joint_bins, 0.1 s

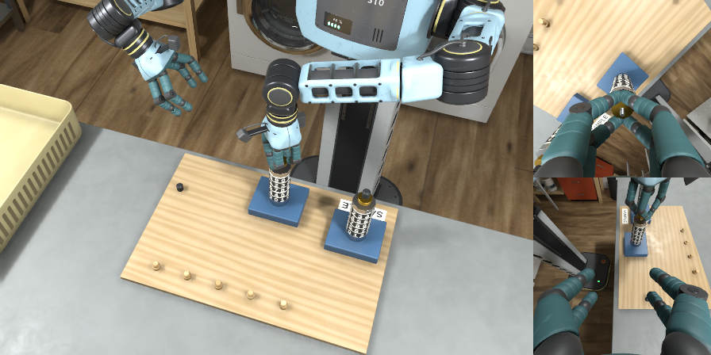R joints 40 64 -19 102 115 -102 27, 422 -259 249, -10 65 -75, 99 15 0, 71, tips 19 -44 131, 19 44 131, -19 44 131, -19 -44 131. L joints 109 9 -106 86 -70 79 -59, 449 -28 182, 0 0 -100, -67 -74 0, 0, tips 19 2 130, 19 -6 131, -19 -6 130, -19 8 130. Torso joints 730. Camera 1116 266 1111, -53 -26 -81, -44 90 0

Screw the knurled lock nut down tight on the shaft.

128 128 128 128 128 128 128 164 128 128 128 128 128 128 128 128 128 128 128 128 125 128 132 128 124 131 88 0 128 128 128 128 128 128 128 128 128 128 128 128 128
